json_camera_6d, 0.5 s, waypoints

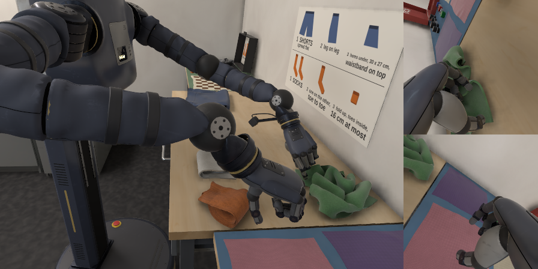R 137 149 485, 10 89 44, 99 -7 -7, 32, tips 15 14 124, 15 79 125, 6 43 74, -10 40 66, -22 39 60. L 307 109 824, 36 83 42, -2 -45 89, 30, tips 15 -15 124, 15 -78 125, 6 -43 74, -10 -41 65, -22 -39 59. Base. Camera 624, 4 -89 -45
{"right": {"position": [0.137, 0.149, 0.485], "rotation": [0.035, -0.444, 0.895, 0.995, -0.072, -0.075], "gripper": 0.032, "thumb": [0.015, 0.014, 0.124], "index": [0.015, 0.079, 0.125], "middle": [0.006, 0.043, 0.074], "ring": [-0.010, 0.040, 0.066], "little": [-0.022, 0.039, 0.060]}, "left": {"position": [0.307, 0.109, 0.824], "rotation": [-0.932, 0.333, 0.143, -0.022, -0.447, 0.894], "gripper": 0.030, "thumb": [0.015, -0.015, 0.124], "index": [0.015, -0.078, 0.125], "middle": [0.006, -0.043, 0.074], "ring": [-0.010, -0.041, 0.065], "little": [-0.022, -0.039, 0.059]}, "base": [0.000, 0.000, 0.000]}

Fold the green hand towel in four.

{"right": {"position": [0.137, 0.148, 0.485], "rotation": [0.035, -0.444, 0.895, 0.995, -0.073, -0.074], "gripper": 0.032, "thumb": [0.015, 0.014, 0.124], "index": [0.015, 0.079, 0.125], "middle": [0.006, 0.043, 0.074], "ring": [-0.010, 0.040, 0.065], "little": [-0.021, 0.039, 0.059]}, "left": {"position": [0.309, 0.122, 0.830], "rotation": [-0.929, 0.337, 0.154, -0.014, -0.447, 0.895], "gripper": 0.030, "thumb": [0.015, -0.015, 0.124], "index": [0.015, -0.078, 0.125], "middle": [0.006, -0.043, 0.073], "ring": [-0.010, -0.041, 0.065], "little": [-0.021, -0.039, 0.059]}, "base": [0.000, 0.000, 0.000]}
